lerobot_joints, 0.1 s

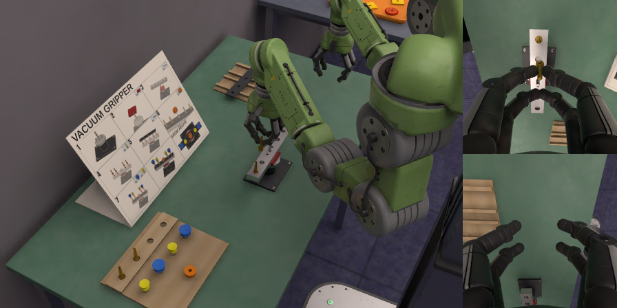R joints 46 -31 88 47 133 131 -91, 347 -469 149, 0 0 -100, -100 4 0, 47, tips 18 -32 146, 18 31 146, -18 31 146, -18 -32 146. L joints -39 -7 66 54 60 -148 -83, 418 -80 176, 0 1 -100, 100 -4 0, 2, tips 18 9 146, 18 -10 146, -18 -6 146, -18 5 146. Torso joints 801. Base. Camera 70 877 1130, 30 -64 -71, -91 -42 0
{"right_j1.pos": 45.6, "right_j2.pos": -31.3, "right_j3.pos": 88.2, "right_j4.pos": 47.2, "right_j5.pos": 132.5, "right_j6.pos": 130.9, "right_j7.pos": -90.8, "right_grip.pos": 38, "right_thumb_x.pos": 18.4, "right_thumb_y.pos": -31.9, "right_thumb_z.pos": 146.1, "right_index_x.pos": 18.4, "right_index_y.pos": 31.4, "right_index_z.pos": 146.3, "right_middle_x.pos": -18.4, "right_middle_y.pos": 31.2, "right_middle_z.pos": 146.1, "right_ring_x.pos": -18.4, "right_ring_y.pos": -32.0, "right_ring_z.pos": 146.2, "left_j1.pos": -39.5, "left_j2.pos": -7.4, "left_j3.pos": 66.3, "left_j4.pos": 53.6, "left_j5.pos": 60.2, "left_j6.pos": -148.3, "left_j7.pos": -82.7, "left_grip.pos": 2, "left_thumb_x.pos": 18.4, "left_thumb_y.pos": 8.6, "left_thumb_z.pos": 146.4, "left_index_x.pos": 18.4, "left_index_y.pos": -9.7, "left_index_z.pos": 146.2, "left_middle_x.pos": -18.4, "left_middle_y.pos": -5.7, "left_middle_z.pos": 145.6, "left_ring_x.pos": -18.4, "left_ring_y.pos": 5.2, "left_ring_z.pos": 145.6, "t1.pos": 801.2, "forward.pos": 0.0, "left.pos": 0.0, "turn_left.pos": 0.0}

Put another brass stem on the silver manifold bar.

{"right_j1.pos": 45.6, "right_j2.pos": -31.3, "right_j3.pos": 88.2, "right_j4.pos": 47.2, "right_j5.pos": 132.5, "right_j6.pos": 130.9, "right_j7.pos": -90.8, "right_grip.pos": 37, "right_thumb_x.pos": 18.4, "right_thumb_y.pos": -32.7, "right_thumb_z.pos": 146.0, "right_index_x.pos": 18.4, "right_index_y.pos": 30.9, "right_index_z.pos": 146.2, "right_middle_x.pos": -18.4, "right_middle_y.pos": 30.7, "right_middle_z.pos": 146.0, "right_ring_x.pos": -18.4, "right_ring_y.pos": -32.1, "right_ring_z.pos": 146.2, "left_j1.pos": -40.2, "left_j2.pos": -6.8, "left_j3.pos": 61.1, "left_j4.pos": 56.5, "left_j5.pos": 56.6, "left_j6.pos": -143.5, "left_j7.pos": -86.2, "left_grip.pos": 0, "left_thumb_x.pos": 18.4, "left_thumb_y.pos": -2.7, "left_thumb_z.pos": 141.1, "left_index_x.pos": 18.4, "left_index_y.pos": 7.1, "left_index_z.pos": 138.4, "left_middle_x.pos": -18.4, "left_middle_y.pos": 8.4, "left_middle_z.pos": 138.5, "left_ring_x.pos": -18.4, "left_ring_y.pos": -8.7, "left_ring_z.pos": 138.6, "t1.pos": 801.2, "forward.pos": 0.0, "left.pos": 0.1, "turn_left.pos": 0.0}
